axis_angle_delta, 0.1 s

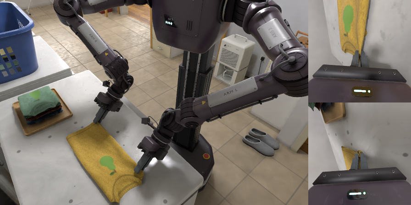R 462 -184 21, 68 -20 -71, -68 20 -71, 5. L 546 103 21, 68 -21 -71, -68 20 -71, 5. Base. Camera 837 362 665, -62 -42 -66, -56 83 0

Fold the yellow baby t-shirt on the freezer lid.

right position: 0.0 0.0 0.0; rotation: -0.49 -0.84 -0.24 0.2; gripper: 1.8
left position: 0.0 0.0 0.0; rotation: 0.15 -0.96 0.24 0.1; gripper: 1.9
base: 0.0 0.0 0.0
